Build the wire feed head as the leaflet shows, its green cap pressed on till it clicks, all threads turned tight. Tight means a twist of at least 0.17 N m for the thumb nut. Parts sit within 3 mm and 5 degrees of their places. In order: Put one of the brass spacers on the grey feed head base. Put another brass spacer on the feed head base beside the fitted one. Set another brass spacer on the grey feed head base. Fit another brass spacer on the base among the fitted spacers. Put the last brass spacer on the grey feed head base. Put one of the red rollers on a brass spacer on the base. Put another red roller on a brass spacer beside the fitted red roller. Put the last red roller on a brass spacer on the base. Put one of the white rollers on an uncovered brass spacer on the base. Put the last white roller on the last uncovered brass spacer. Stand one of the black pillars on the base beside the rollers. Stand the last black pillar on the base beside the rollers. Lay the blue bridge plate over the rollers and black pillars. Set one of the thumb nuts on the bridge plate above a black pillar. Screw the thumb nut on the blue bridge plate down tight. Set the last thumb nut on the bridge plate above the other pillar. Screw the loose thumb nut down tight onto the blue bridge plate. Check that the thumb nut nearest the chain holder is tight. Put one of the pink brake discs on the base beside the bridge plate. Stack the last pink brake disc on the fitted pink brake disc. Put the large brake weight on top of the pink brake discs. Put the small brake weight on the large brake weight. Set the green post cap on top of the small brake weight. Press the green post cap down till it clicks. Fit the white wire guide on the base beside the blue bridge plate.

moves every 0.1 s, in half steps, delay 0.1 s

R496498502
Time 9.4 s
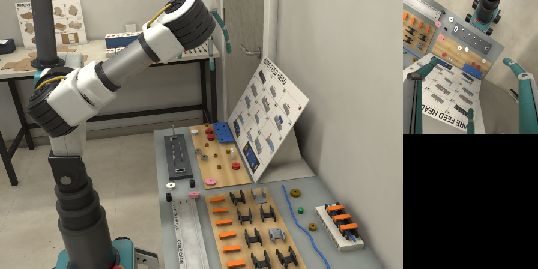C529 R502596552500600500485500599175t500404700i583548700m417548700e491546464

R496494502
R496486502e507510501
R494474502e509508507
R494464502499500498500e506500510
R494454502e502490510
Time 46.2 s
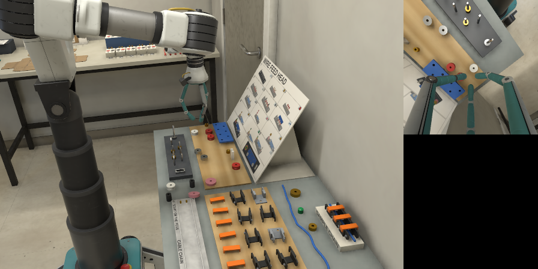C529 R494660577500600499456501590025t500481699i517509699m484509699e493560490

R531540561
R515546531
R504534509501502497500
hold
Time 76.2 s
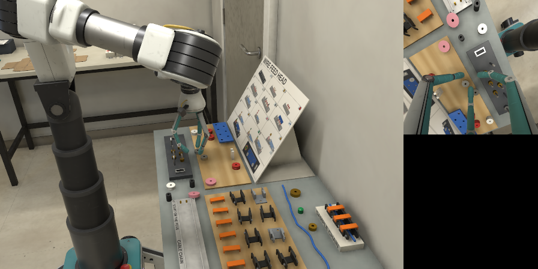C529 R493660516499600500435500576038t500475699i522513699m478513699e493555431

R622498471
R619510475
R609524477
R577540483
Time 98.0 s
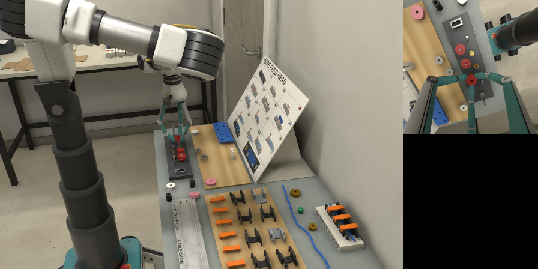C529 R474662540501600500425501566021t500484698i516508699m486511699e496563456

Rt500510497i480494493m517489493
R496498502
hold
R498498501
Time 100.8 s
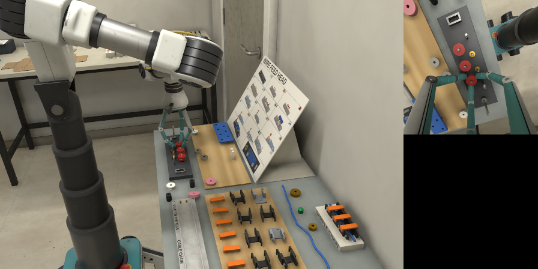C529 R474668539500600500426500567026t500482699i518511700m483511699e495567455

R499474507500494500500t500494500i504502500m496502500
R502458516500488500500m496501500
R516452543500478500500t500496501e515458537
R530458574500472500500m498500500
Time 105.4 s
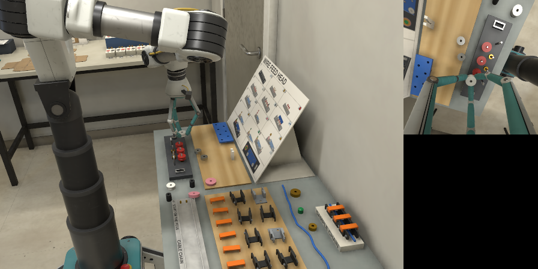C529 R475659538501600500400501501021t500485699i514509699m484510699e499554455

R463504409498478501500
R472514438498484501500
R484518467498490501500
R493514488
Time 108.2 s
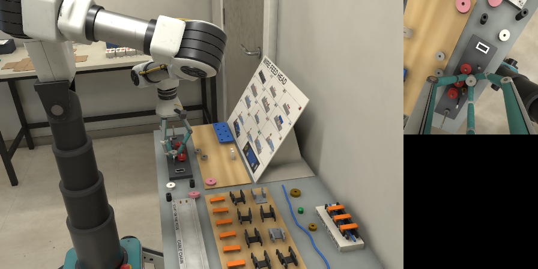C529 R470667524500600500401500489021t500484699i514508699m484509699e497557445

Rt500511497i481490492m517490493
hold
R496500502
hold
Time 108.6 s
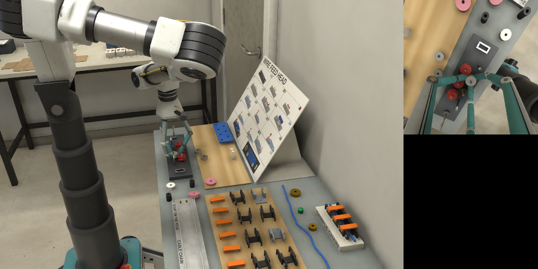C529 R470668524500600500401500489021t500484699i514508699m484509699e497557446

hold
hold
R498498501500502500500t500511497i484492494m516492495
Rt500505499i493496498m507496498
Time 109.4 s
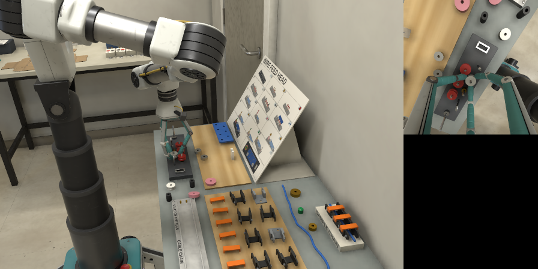C529 R470668524500600500401500490025t500482699i516509699m482510699e497558445

R498472494t500496500i503502500m497502500
R498456484500498500500t500494500i505503500m495503500
R498452449t500494500i505503500m497502500
R498460410t500495500
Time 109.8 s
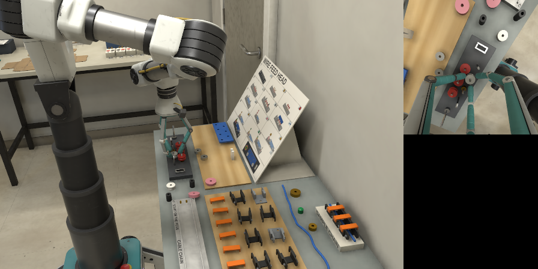C529 R470664523500600500401500489032t500478699i519511699m479512699e497555444

R495476383t500499500e462480371
R494490375e439506352
R493512377e421532349
R494532390e412546363
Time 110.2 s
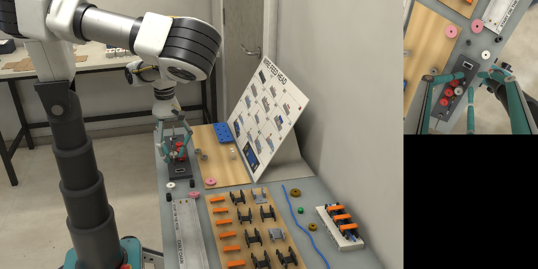C529 R470660505500600500401500489038t500474699i522513699m478513699e491551423

R496548422e425550406
R497550456e451542449
R499536483
hold
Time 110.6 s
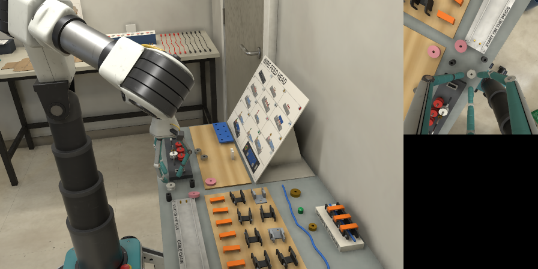C529 R469668488500600500401500489038t500474699i522513699m478513699e478561405

hold
hold
R496506502
R499512503
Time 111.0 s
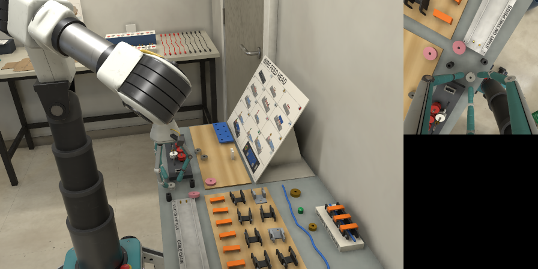C529 R469669488500600500401500489038t500474699i522513699m478513699e478561405

R499520503
R499522503
R496520502
R496514502
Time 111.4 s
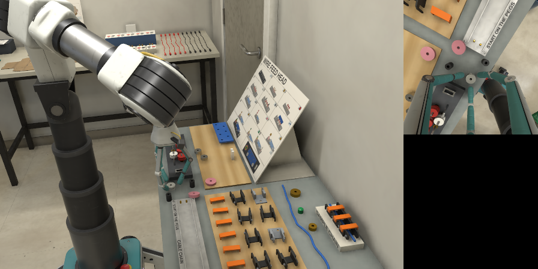C529 R469673488500600500401500489038t500474699i522513699m478513699e478563406

hold
hold
hold
Rt500502500i498499500m502499500
Rt500505500i496497500m504498500
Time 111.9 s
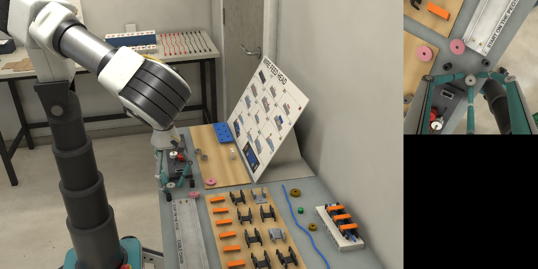C529 R469674488500600500401500489038t500475699i522513699m478513699e477564406

hold
Rt500505500i496498500m504498500
Rt500505500i496498500m504498500
Rt500505500i496498500m504498500
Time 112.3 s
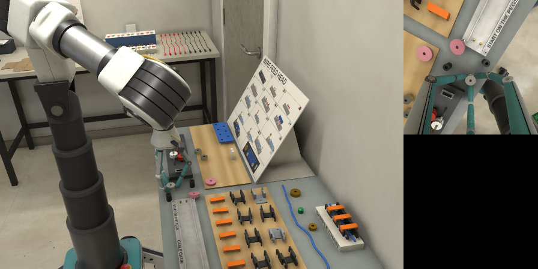C529 R469674488500600500401500489026t500481699i517510699m483510699e477564406

Rt500501500i496498500m504498500
Rt500503499i495497498m504497498
Rt500508497i489493496m511493496
Rt500514495i483490493m517490493
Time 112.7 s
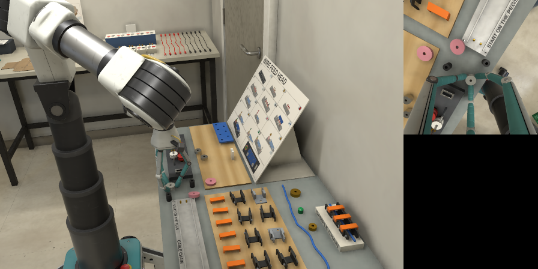C529 R469674488500600500401500489022t500483699i515509699m484509699e477564406

R499494503t500514495
R500472504
R502444510t500512496
R507418532m517490493
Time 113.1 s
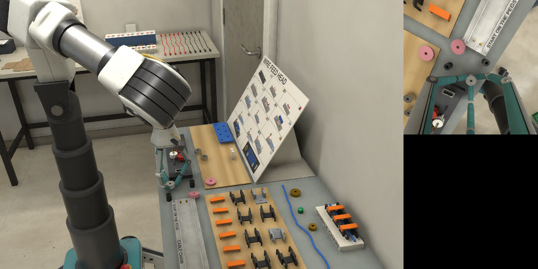C529 R469672489500600500401500489021t500484698i514509699m485509699e478563406

R512412560
R518430596
R519456620
R510476634e562502626
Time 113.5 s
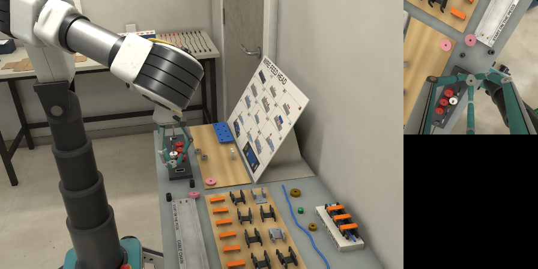C529 R472658503500600500401500489021t500484698i515509699m485509699e487558418

R496484638
R480494636
R470504627
R471524594502500499500
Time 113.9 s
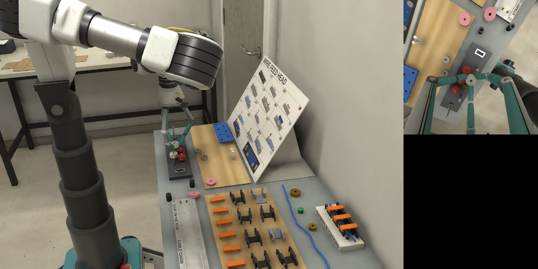C529 R471657524500600499401500489021t500484698i515509699m485509699e494560436

R480536558
R489532526
Ri484489493m517491494
hold
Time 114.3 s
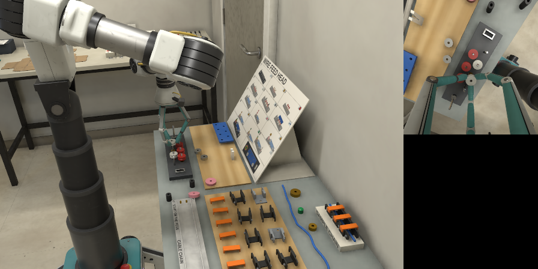C529 R468662534500600500401500489021t500484698i515509699m485509699e495566450

hold
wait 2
R498498501
R498500501
R498504501
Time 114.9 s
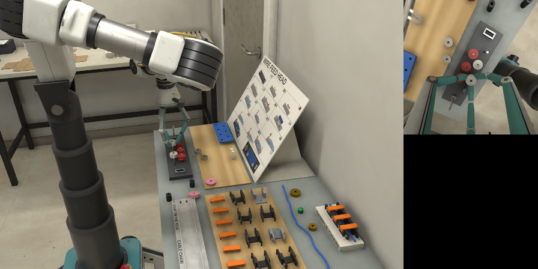C529 R468662534500600500401500489021t500484698i515508699m485509699e495566449

R498508501
R498510501
R498510501
R498510501
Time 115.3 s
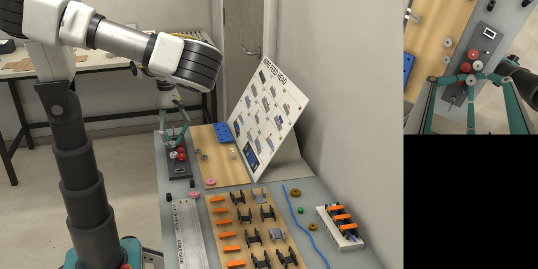C529 R468664534500600500401500489021t500484698i515508699m485509699e494567449

R498512501
R498512501
R496512502
R496510502
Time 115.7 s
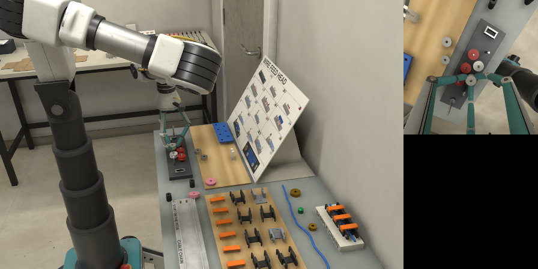C529 R468666534500600500401500489021t500484698i515508699m485509699e494568450

R496510502
R498510501
R498508501
hold
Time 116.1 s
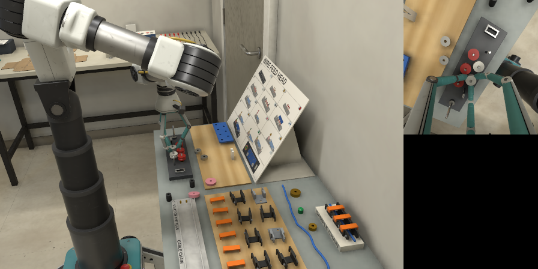C529 R468668534500600500401500489021t500484698i515508699m485509699e493569450

Rt500511497i483491494
hold
hold
Rt500506498i492495497m509495497
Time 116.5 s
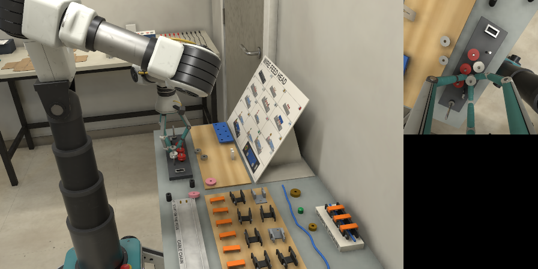C529 R468668534500600500401500489021t500484699i514509699m485509699e493569450

R498498501499502498500t500501500i500499500m501500500
Rt500499500i501500500m499501500
R498498501500502500500t500498500i501501500m499501500
R498496501t500498500i502501500m499501500
R498490501t500498500i502501500m498501500
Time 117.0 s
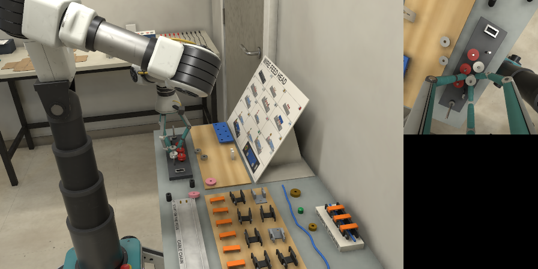C529 R468668534500600500401500490026t500481699i516510699m483510699e493570450

R501470497500498500500t500497500i503501500m498501500
R504450488
R517440456
R526446422t500499500i501501500m499501500
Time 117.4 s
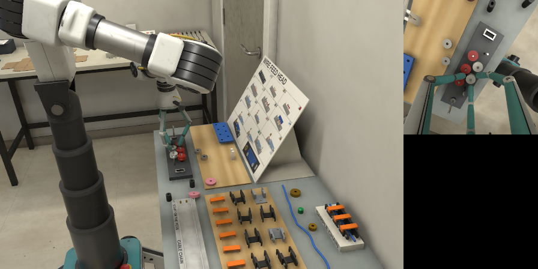C529 R469663532500600500401500489031t500478699i519511699m481511699e494567448

R538464393t500499500i501501500
R543482379t500498500i501501500
R546494375m499500500
R544500376
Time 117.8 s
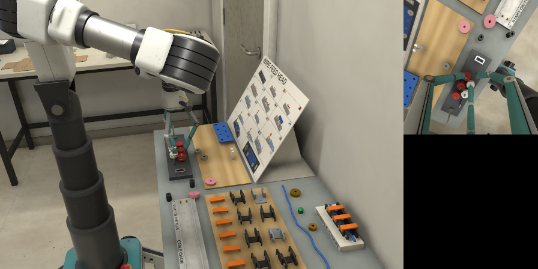C529 R477657511500600501401500489034t500476699i520512699m480512699e490557424

R543516383e448468389
R538532393
R527546424
R515552457497500499500
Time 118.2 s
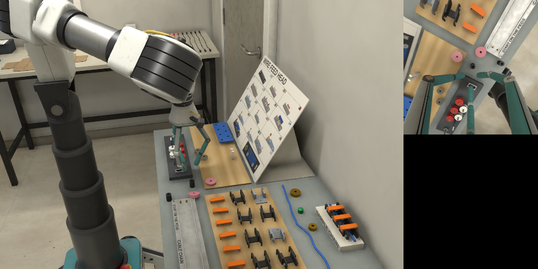C529 R484661493500600501401500489035t500476699i520512699m479512699e483554410

R506538482
hold
hold
hold
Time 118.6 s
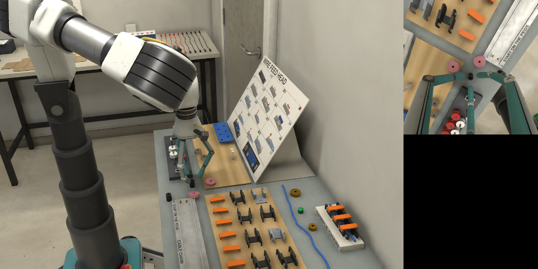C529 R485667489500600500401500489035t500476699i520512699m479512699e480556407

R496504502t500501500i498499500m502499500
R498512501t500504500i497498500m503498500
R500520500m503498500
R500524500i495497499m505497499
R500526500i499500500m501500500
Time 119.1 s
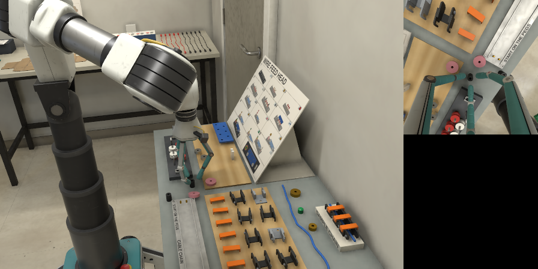C529 R485669489500600500401500489028t500479699i518510699m482510699e480557407

R498524501t500503500i496498499m504498499
R499518503t500500501i502501501m499501501
R499512503
hold
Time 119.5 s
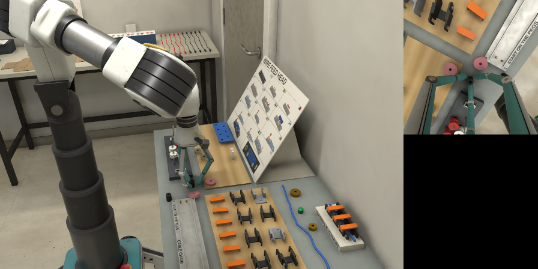C529 R486673489500600500401500489022t500482699i515509699m485509699e480559408

hold
Rm499500500
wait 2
R498476501
R496456502
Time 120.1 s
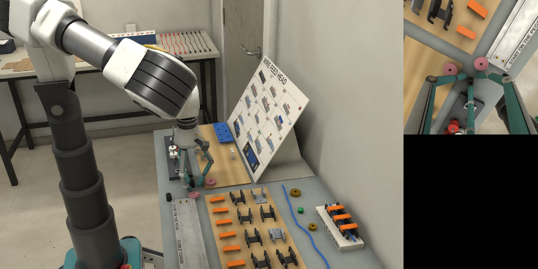C529 R486674489500600500401500489027t500480700i517510700m483510700e480560408

R497450503
R495464504
R495480504
hold
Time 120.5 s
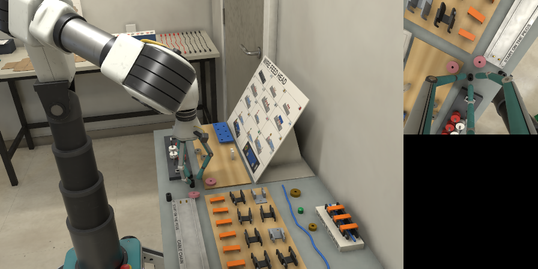C529 R485667489501600500401501489027t500480700i517510700m483510700e480557406

R497496503501498502500
hold
R498498501500500500500
hold
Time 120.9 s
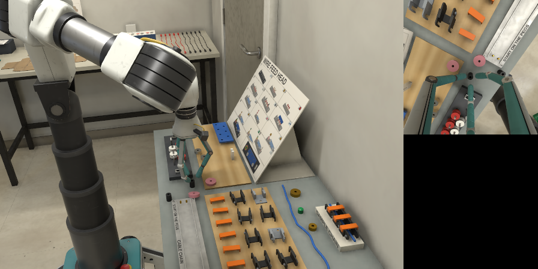C529 R485667489500600500401500488027t500480700i517510700m483510700e480556406

R498504501
R498514501
R499522503
R498526501
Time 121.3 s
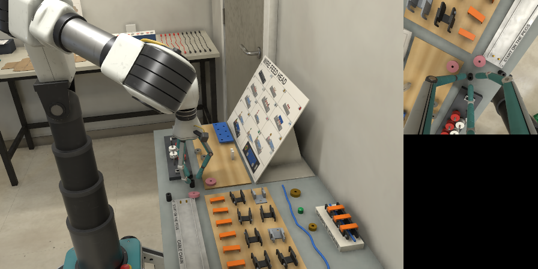C529 R485668489500600500401500489027t500480700i517510700m483510700e480557407

R498522501
R496516502
hold
hold
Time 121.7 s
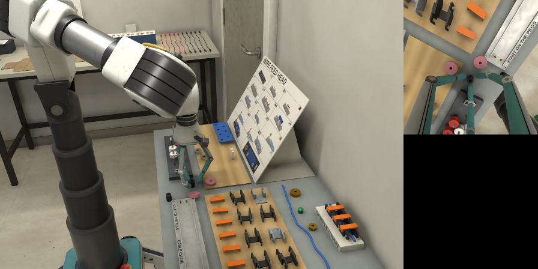C529 R485672489500600500401500489027t500480700i517510700m483510700e480559408

hold
Rt500504500i497498500m503498500
Rt500506500i495497500m505497500
Rt500506500m505497500
Rt500506500i495497500m505497500
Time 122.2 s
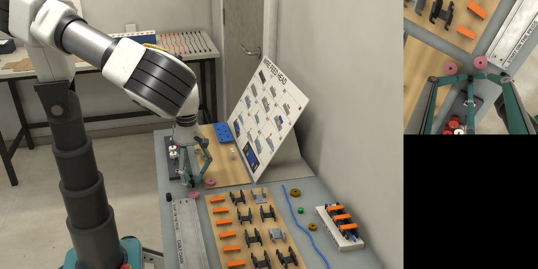C529 R485672489500600500401500489018t500485700i514508700m486508700e480559408

Rt500506500i495497500m505497500
Rt500501500i495497500m501500500
Rt500505498i495497498m506497498
Rt500510496i489494495m513493495
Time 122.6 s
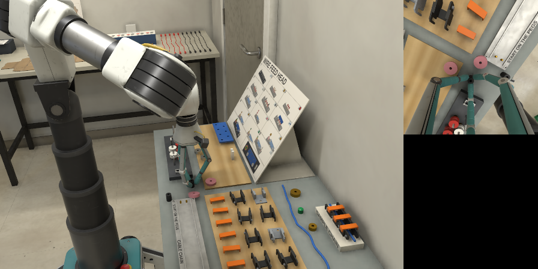C529 R485672489500600500401500489013t500488700i511506701m488507701e480559408

R499496503t500512496i488493494m515492494
R498474505500498500500t500510496m514491494
R496450510i488493495
R487428536500496500500e518466512
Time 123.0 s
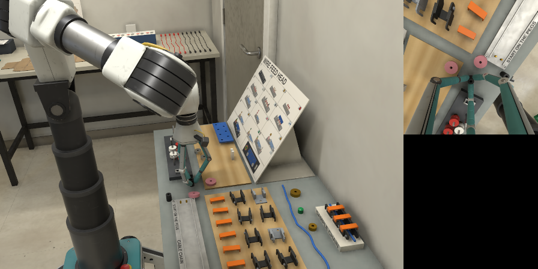C529 R485670489500600500401500488010t500490699i510506699m489507700e480559407

R476424564500494500500m515491494e533470538
R466438596500492500500
R459458612498492501500
R457474621498492501500t500510497i487493495m516490493
